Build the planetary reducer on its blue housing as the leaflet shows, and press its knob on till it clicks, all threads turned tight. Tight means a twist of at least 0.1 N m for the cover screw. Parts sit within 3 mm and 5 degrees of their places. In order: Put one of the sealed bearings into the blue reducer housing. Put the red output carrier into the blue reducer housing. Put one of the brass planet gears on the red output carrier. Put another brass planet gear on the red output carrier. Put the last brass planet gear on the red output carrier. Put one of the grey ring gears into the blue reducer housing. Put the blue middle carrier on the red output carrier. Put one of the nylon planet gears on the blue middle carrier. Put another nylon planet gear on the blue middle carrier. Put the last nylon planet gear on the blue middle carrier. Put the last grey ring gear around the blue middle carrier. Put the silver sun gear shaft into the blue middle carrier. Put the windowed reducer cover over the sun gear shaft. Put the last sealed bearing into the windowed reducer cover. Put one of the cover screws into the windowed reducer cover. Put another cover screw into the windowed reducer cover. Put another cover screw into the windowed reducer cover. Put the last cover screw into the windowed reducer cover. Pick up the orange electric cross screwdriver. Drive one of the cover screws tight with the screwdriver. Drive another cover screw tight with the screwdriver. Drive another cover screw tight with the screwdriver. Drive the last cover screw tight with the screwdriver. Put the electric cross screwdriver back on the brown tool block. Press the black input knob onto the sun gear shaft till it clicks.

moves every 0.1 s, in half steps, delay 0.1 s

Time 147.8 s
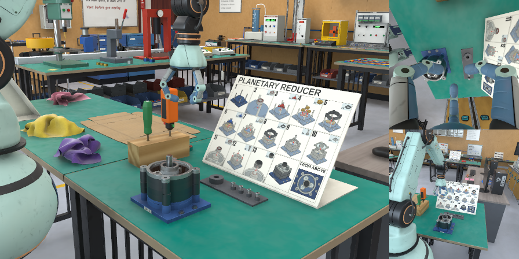C516 R498555517498600497600502500044t500470633i526515633m474515633e441444476

R539500614502508499500
R541506617502508499500
R537514614502508499500
R533524615502508499500
R528536611501508498500
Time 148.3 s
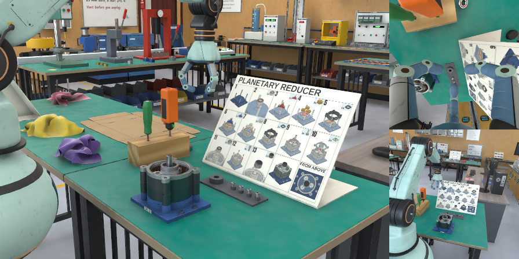C516 R509555548498600498600502493044t500470633i526515633m474515633e451462494

R518548609503508497500
R502566598503510497500
R485582585502510499500
R469596566502510499500
R460602549503510497500
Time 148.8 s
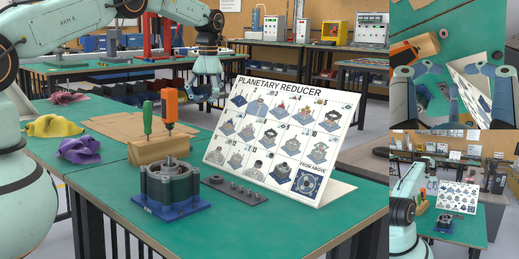C516 R512569575498600498599501484044t500470633i526515633m474515633e456493512

R455602535503510497500
R456598523502508499500
R466588511
R476568506502502499500
R489546501
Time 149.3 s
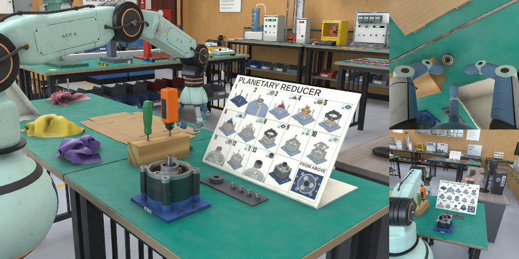C516 R501596585499600499597500477044t500470633i526515633m474515633e452505519

R496530499
R500514500
hold
hold
hold
hold
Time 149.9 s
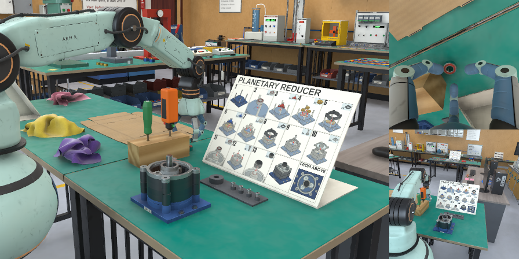C516 R499603585500600500597500476044t500470633i526515633m474515633e452508519

R499506498
R495516496500502500500
R493528496
R493534496
R495530496
R499522498
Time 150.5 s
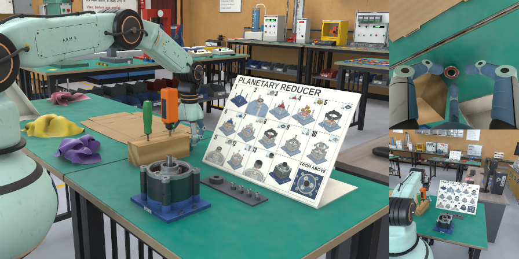C516 R498608584500600500597500475044t500470633i526515633m474515633e452509520

R500512500
hold
hold
Rt500504500i495497500m505497500
Rt500510500i490494500m510494500
Rt500502499i499500499m501500499
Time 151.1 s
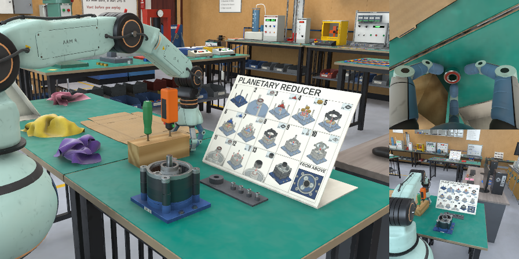C516 R498611584500600500597500475042t500471633i525514633m475514633e452511520

Rt500504498i496498497m504498497
Rt500505497i494497496m506496495
Rt500506498
Rt500502500i498499500m502498500
Rt500503499i498499499m503498499
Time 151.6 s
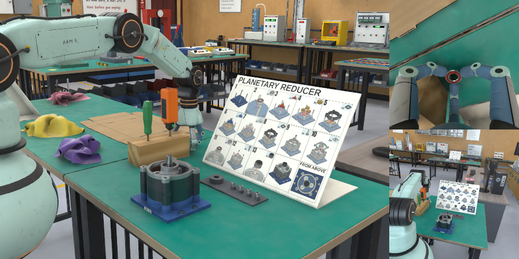C516 R498611584500600500597500475027t500477631i518510630m481511631e452511520

Rt500504498i497498498m505497498
Ri496497498
hold
R500498500
R500490500m505496497
R500476500
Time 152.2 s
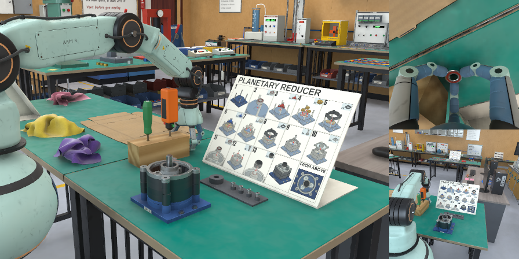C516 R498611584500600500597500475027t500478631i518510631m481511631e452511520

R500454500
R500436500
R502422501
R504416499
R522414494
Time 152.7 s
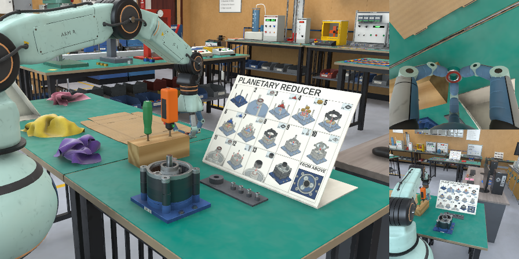C516 R498598584500600501597500475027t500478631i518510631m481511631e451501519

R543412487
R558410470498498501500
R562408455
R551416433500498500500t500504498i495498497
R536422414500496500500t500505497i494497496m506495496
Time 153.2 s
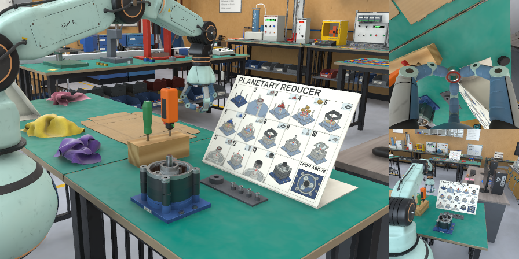C516 R508576579500600500597500476027t500478631i518510631m481511631e455492513

R513432398t500504498i495498497m505496497
R495444391499498502500t500505498i495497497m507495496
R482452385499498502500t500506497i494496496m508495495
R473462385498496499500i493496496
R468472383
